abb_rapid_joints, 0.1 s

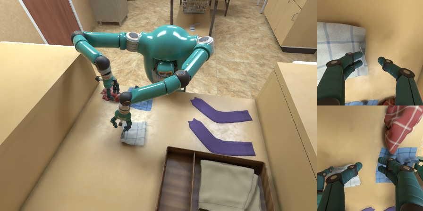R joints 103 87 -77 122 105 -86 -124, 394 -273 153, 0 0 -100, -100 -1 0, 36, tips 0 -27 146, 12 26 147, -12 26 147. L joints 106 7 -77 48 -90 66 -21, 558 -190 60, 16 -29 -94, 8 -95 30, 35, tips 0 27 146, 12 -26 147, -12 -25 147. Torso joints 459. Base. Camera 1015 179 878, -62 -17 -77, -21 98 -5
T_ROB_R: MoveAbsJ [102.8,87.5,-77.4,121.7,105.3,-86.3,-123.8], vmax, fine, tool0;
T_ROB_R: g_MoveTo 36.2;
T_ROB_R: Set_thumb [0.0,-27.2,145.9];
T_ROB_R: Set_index [11.5,26.2,146.7];
T_ROB_R: Set_middle [-11.5,26.1,146.9];
T_ROB_L: MoveAbsJ [106.0,7.0,-77.3,47.8,-89.5,66.4,-21.4], vmax, fine, tool0;
T_ROB_L: g_MoveTo 35.4;
T_ROB_L: Set_thumb [0.0,26.9,145.5];
T_ROB_L: Set_index [11.5,-25.7,146.8];
T_ROB_L: Set_middle [-11.5,-25.5,146.7];
Set_torso [458.7];
Set_base [0.0,0.0,0.0];

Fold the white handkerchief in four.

T_ROB_R: g_MoveTo 36.3;
T_ROB_R: Set_thumb [0.0,-26.9,145.9];
T_ROB_R: Set_index [11.5,25.5,146.7];
T_ROB_R: Set_middle [-11.5,26.0,147.0];
T_ROB_L: MoveAbsJ [107.3,8.4,-76.8,49.3,-88.5,68.7,-20.9], vmax, fine, tool0;
T_ROB_L: g_MoveTo 35.6;
T_ROB_L: Set_thumb [0.0,27.3,145.5];
T_ROB_L: Set_index [11.5,-25.3,146.7];
T_ROB_L: Set_middle [-11.5,-25.1,146.7];
